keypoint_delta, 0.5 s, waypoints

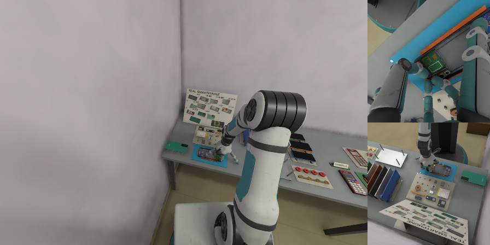R 263 769 471, 0 100 0, 25 0 97, 12, tips 0 -14 133, 109 -36 132, 8 11 133, -9 11 133, -109 -36 132. Base. Camera 780, 0 69 73, 100 0 0

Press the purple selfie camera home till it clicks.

R500480501499501495502501504t500499500i503499497m500501500r500501500l496499496 B500500500
